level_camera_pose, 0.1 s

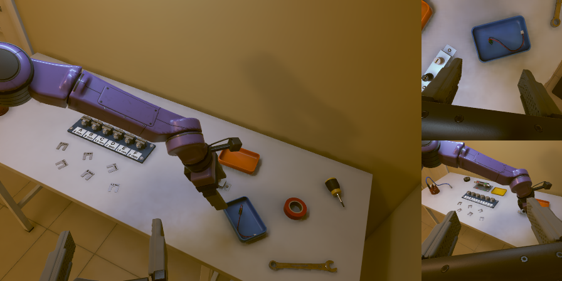R -90 356 165, -11 28 95, 99 -8 14, 94. L 69 665 450, 44 90 0, 0 0 -100, 80. Camera 1586, 5 73 68, 100 -7 0
R478589291489528595599492514094 L517666362544590500500500400080

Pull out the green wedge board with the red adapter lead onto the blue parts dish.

done
